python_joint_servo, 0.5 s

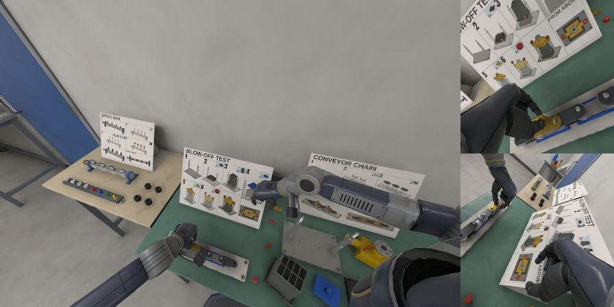R joints 69 78 -107 110 85 -43 -21, 413 -167 170, 0 0 -100, 52 86 0, 23, tips 15 20 125, 15 73 126, 6 43 74, -10 40 66, -21 39 59. L joints 87 41 -135 117 4 -58 43, 345 116 60, -2 0 -100, -95 32 2, 0, tips 14 -38 124, 16 -59 125, 7 -45 63, -10 -42 56, -22 -42 51. Torso joints 718. Base. Camera 116 -10 736, 73 -8 -67, -11 -99 0
right.servo_j([1.208, 1.357, -1.868, 1.919, 1.484, -0.753, -0.367])
right.gripper.move(0.023)
right.move_thumb(0.015, 0.020, 0.125)
right.move_index(0.015, 0.073, 0.126)
right.move_middle(0.006, 0.043, 0.074)
right.move_ring(-0.010, 0.040, 0.066)
right.move_little(-0.021, 0.039, 0.059)
left.servo_j([1.516, 0.710, -2.361, 2.050, 0.067, -1.016, 0.758])
left.gripper.move(0.000)
left.move_thumb(0.014, -0.038, 0.124)
left.move_index(0.016, -0.059, 0.125)
left.move_middle(0.007, -0.045, 0.063)
left.move_ring(-0.010, -0.042, 0.056)
left.move_little(-0.022, -0.042, 0.051)
torso.move(0.718)
base.move(0.000, 0.000, 0.000)

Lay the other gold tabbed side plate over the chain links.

right.servo_j([1.299, 1.388, -1.857, 2.001, 1.513, -0.776, -0.388])
right.move_thumb(0.015, 0.021, 0.125)
right.move_middle(0.006, 0.043, 0.075)
right.move_little(-0.021, 0.039, 0.060)
left.servo_j([1.490, 0.723, -2.294, 2.114, 0.122, -1.085, 0.729])
left.gripper.move(0.006)
left.move_thumb(0.015, -0.032, 0.124)
left.move_index(0.015, -0.062, 0.125)
left.move_middle(0.007, -0.043, 0.072)
left.move_ring(-0.010, -0.041, 0.064)
left.move_little(-0.021, -0.040, 0.056)
